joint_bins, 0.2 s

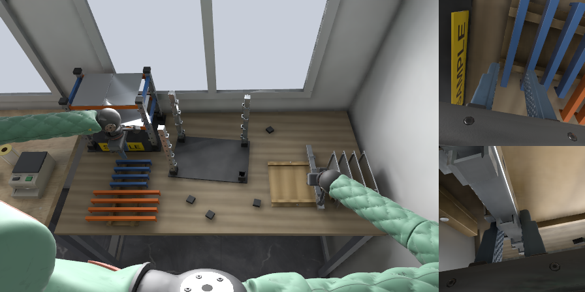R joints 47 75 -85 99 41 -26 47, 703 -586 32, 57 5 -82, -9 100 0, 22. L joints 70 49 -96 106 -109 74 -23, 702 224 111, 0 0 -100, -99 -10 0, 32. Torso joints 911. Base. Camera 51 -285 1107, 58 9 -81, 11 -99 -3

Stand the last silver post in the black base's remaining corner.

129 128 128 128 129 128 127 1 128 128 128 128 128 128 128 74 128 128 128 128
